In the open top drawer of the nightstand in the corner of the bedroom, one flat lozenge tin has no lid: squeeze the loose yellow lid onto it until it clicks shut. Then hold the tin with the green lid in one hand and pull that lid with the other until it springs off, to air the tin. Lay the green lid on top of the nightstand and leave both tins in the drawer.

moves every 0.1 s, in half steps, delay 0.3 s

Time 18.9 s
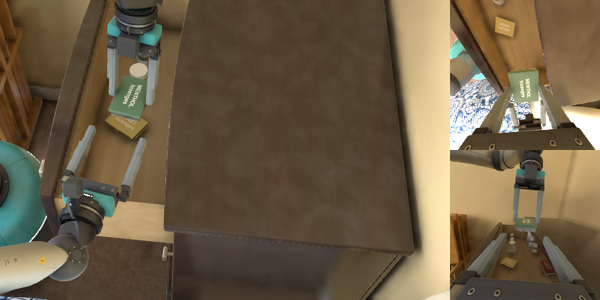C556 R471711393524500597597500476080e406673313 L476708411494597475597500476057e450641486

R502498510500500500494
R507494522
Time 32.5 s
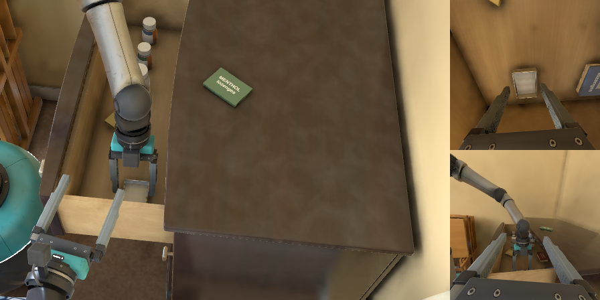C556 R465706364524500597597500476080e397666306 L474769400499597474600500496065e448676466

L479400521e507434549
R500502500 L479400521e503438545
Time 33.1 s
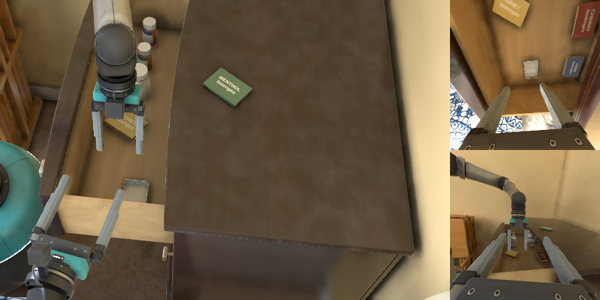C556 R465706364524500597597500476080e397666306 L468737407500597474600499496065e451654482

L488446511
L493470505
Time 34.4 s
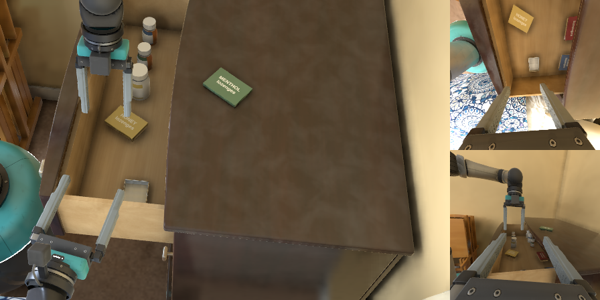C556 R465706364524500597597500476080e397666306 L464719410499597474600500496065e449644489

done
